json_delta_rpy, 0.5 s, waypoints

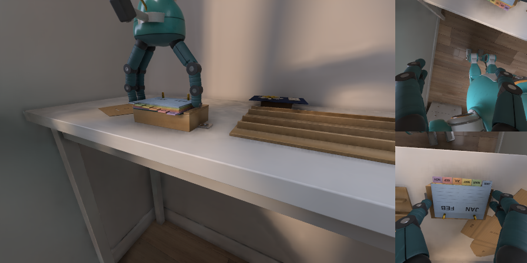R 455 145 53, 0 1 -100, 15 99 1, 113, tips 0 -66 145, 12 65 146, -12 64 147. L 261 252 204, 0 0 -100, 0 -100 0, 126, tips 0 75 145, 12 -74 147, -12 -74 147. Base. Camera 185 20 92, 91 20 -35, 22 -98 0

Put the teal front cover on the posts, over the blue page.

{"right": {"position": {"x": -0.6, "y": -7.2, "z": 26.8}, "thumb": {"thumb_x": 0.0, "thumb_y": 0.0, "thumb_z": 0.1}, "index": {"index_x": 0.0, "index_y": 0.2, "index_z": 0.0}, "middle": {"middle_x": 0.0, "middle_y": 1.6, "middle_z": -1.0}}, "left": {"position": {"x": 0.0, "y": -0.3, "z": -0.1}}, "base": {"forward": 0.0, "left": -0.1, "turn_left": 0.0}}
